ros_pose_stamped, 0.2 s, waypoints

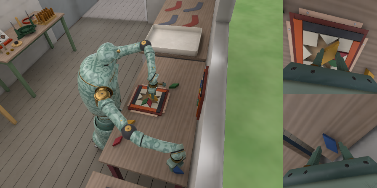R 548 -623 59, -1 -1 -100, 80 59 -1, 56. L 445 -54 79, -1 0 -100, -34 -94 0, 37. Base. Camera 442 -1083 1242, -6 67 -74, 100 -1 -9
right_pose: {position: {x: 0.5483, y: -0.6228, z: 0.0588}, orientation: {x: -0.451, y: -0.893, z: 0.007, w: 0.001}}
right_gripper: {position: 0.0562}
left_pose: {position: {x: 0.4453, y: -0.0538, z: 0.0790}, orientation: {x: 0.985, y: -0.171, z: -0.003, w: 0.001}}
left_gripper: {position: 0.0371}
base: {forward: 0.0000, left: 0.0000, turn_left: 0.000}

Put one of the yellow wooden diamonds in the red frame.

right_pose: {position: {x: 0.5482, y: -0.6226, z: 0.0590}, orientation: {x: -0.451, y: -0.893, z: 0.007, w: 0.001}}
left_pose: {position: {x: 0.4454, y: -0.0586, z: 0.0785}, orientation: {x: 0.987, y: -0.158, z: -0.002, w: -0.004}}
left_gripper: {position: 0.0312}
base: {forward: 0.0000, left: -0.0001, turn_left: 0.000}
